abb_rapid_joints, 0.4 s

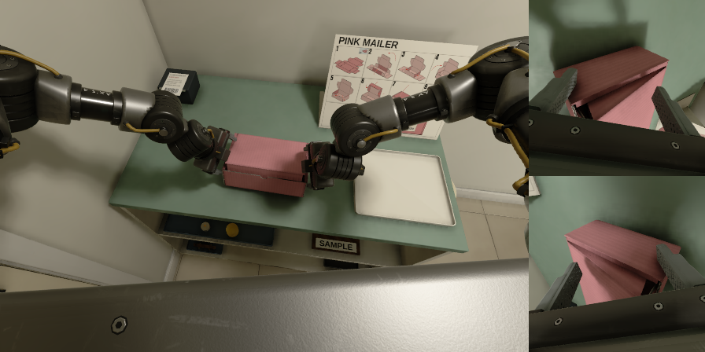R joints 80 26 -118 115 -53 -50 77, 494 -159 102, 48 9 -87, -87 -3 -49, 96. L joints 83 20 -120 100 -36 -31 40, 552 83 101, 40 -27 -88, 77 -42 48, 96. Torso joints 832. Base. Camera 117 -5 730, 49 -3 -87, -6 -100 0
T_ROB_R: MoveAbsJ [80.0,25.9,-117.9,114.8,-53.1,-49.6,76.8], vmax, fine, tool0;
T_ROB_R: g_MoveTo 96.0;
T_ROB_L: MoveAbsJ [82.7,20.3,-119.6,99.8,-35.7,-30.8,39.7], vmax, fine, tool0;
T_ROB_L: g_MoveTo 96.5;
Set_torso [831.8];
Set_base [0.0,0.0,0.0];

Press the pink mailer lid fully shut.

T_ROB_R: MoveAbsJ [81.2,27.1,-116.3,114.4,-53.0,-44.3,76.4], vmax, fine, tool0;
T_ROB_R: g_MoveTo 95.7;
T_ROB_L: MoveAbsJ [84.0,19.4,-118.3,98.3,-39.4,-25.9,42.6], vmax, fine, tool0;
T_ROB_L: g_MoveTo 96.3;
Set_base [-0.1,0.0,0.0];
